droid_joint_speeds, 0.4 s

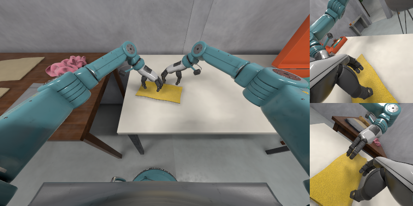R joints 88 21 -81 51 110 -60 -55, 638 -94 60, -2 4 -100, 26 97 4, 59, tips 15 10 125, 22 84 126, 4 84 126. L joints 83 9 -69 47 101 -77 -75, 587 19 59, 2 -4 -100, 25 97 -3, 59, tips 15 -10 124, 21 -84 125, 4 -84 125. Torso joints 228. Base. Head 0 54. Camera 174 0 491, 58 0 -81, 0 -100 0

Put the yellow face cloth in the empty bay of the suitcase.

[-0.02, -0.23, 0.04, -0.31, 0.02, -0.05, -0.08, 0.38, 0.000, 0.000, 0.000, 0.000, 0.000, 0.000, 0.000, 0.000, 0.000, -0.04, -0.10, -0.02, 0.04, -0.08, 0.11, 0.09, 0.38, 0.000, 0.000, 0.000, 0.000, 0.000, 0.000, 0.000, 0.000, 0.000, 0.000, 0.000, 0.000, 0.000, 0.00, 0.00]
